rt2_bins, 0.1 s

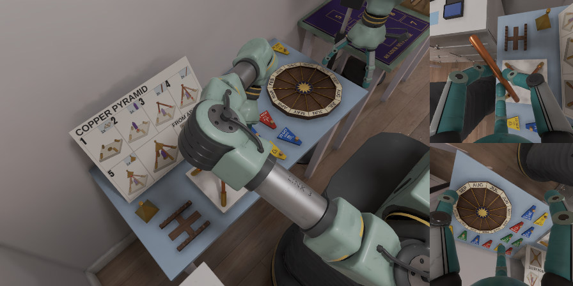R 402 -274 246, 0 0 -100, 0 100 0, 142, tips 0 -82 147, 71 41 147, -71 41 147. L 447 205 243, -20 59 -78, 90 43 9, 22, tips 0 10 146, 20 -12 146, -20 -13 147. Base. Camera 164 454 876, 43 -32 -84, -67 -74 -7

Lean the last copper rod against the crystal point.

0 128 128 128 128 128 128 0 128 128 128 128 128 128 128 128 128 128 123 124 132 135 117 242 128 128 128 128 128 128 128 128 128 128 128 128
